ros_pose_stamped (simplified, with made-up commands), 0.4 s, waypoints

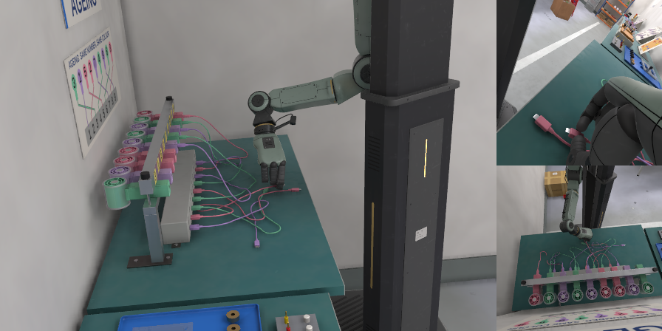R 161 252 22, -1 0 -100, -90 44 1, 2, tips 22 40 129, 25 67 131, 8 54 76, -13 52 67. Base. Camera -1086 1090 713, 80 -47 -38, -53 -84 -7
pose: {position: {x: 0.1608, y: 0.2518, z: 0.0217}, orientation: {x: 0.527, y: -0.850, z: -0.003, w: 0.001}}
gripper: {position: 0.0017}
thumb: {thumb_x: 0.0220, thumb_y: 0.0399, thumb_z: 0.1289}
index: {index_x: 0.0245, index_y: 0.0675, index_z: 0.1308}
middle: {middle_x: 0.0079, middle_y: 0.0540, middle_z: 0.0759}
ring: {ring_x: -0.0134, ring_y: 0.0521, ring_z: 0.0671}
base: {forward: 0.0000, left: 0.0000, turn_left: 0.000}

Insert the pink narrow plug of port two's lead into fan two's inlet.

pose: {position: {x: 0.1353, y: 0.2690, z: 0.0242}, orientation: {x: 0.444, y: -0.896, z: -0.002, w: 0.002}}
gripper: {position: 0.0004}
thumb: {thumb_x: 0.0229, thumb_y: 0.0460, thumb_z: 0.1264}
index: {index_x: 0.0254, index_y: 0.0619, index_z: 0.1282}
middle: {middle_x: 0.0080, middle_y: 0.0541, middle_z: 0.0758}
ring: {ring_x: -0.0134, ring_y: 0.0522, ring_z: 0.0671}
base: {forward: 0.0001, left: 0.0000, turn_left: 0.001}
